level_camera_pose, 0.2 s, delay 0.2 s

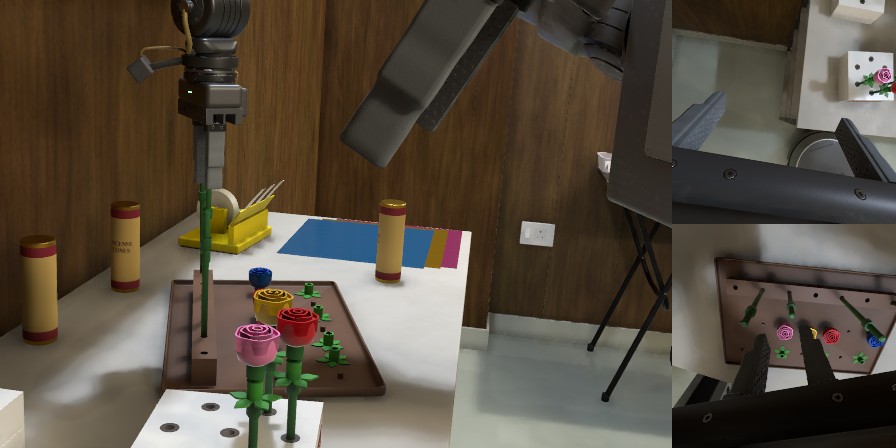R -150 213 1077, 1 100 0, -46 0 89, 30. L 35 42 385, -48 87 13, 27 0 96, 110. Base. Camera 451, 1 24 97, 100 -6 0
R462553519501600500454500589030 L509511346452587513527500596110 B500500500

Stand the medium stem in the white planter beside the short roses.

R462564522501600500454500589030
